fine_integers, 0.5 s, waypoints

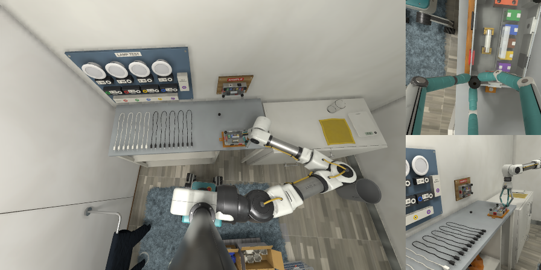R 443 -269 55, 0 0 -100, 96 -29 0, 16, tips 0 -12 199, 13 8 199, -14 8 199. Base. Camera 106 3 1043, 34 4 -94, 10 -99 0
44274,-26895,5471,-25168,-18763,-65,1612,0,-1200,19878,1311,774,19886,-1427,759,19929,0,0,0

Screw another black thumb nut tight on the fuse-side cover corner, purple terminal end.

44575,-26851,5444,-31380,295,-53,227,0,-1120,19839,1118,706,19791,-1215,605,19827,0,-5,-1
